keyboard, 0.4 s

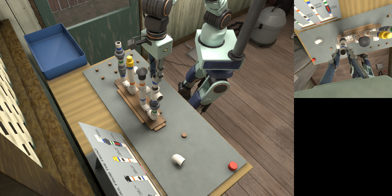R 25 575 556, 0 100 0, -56 0 83, 25. Base. Camera 926, -1 79 61, 100 1 0

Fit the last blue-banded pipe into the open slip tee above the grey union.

> f16 x25
